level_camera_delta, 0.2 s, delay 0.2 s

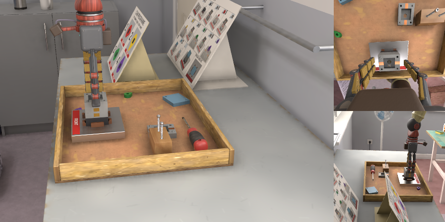R -181 392 1022, 0 100 0, 19 0 -98, 92. Base. Camera 494, 0 40 92, 100 0 0

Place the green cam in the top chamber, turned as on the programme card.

R501461504500495500460 B500500500
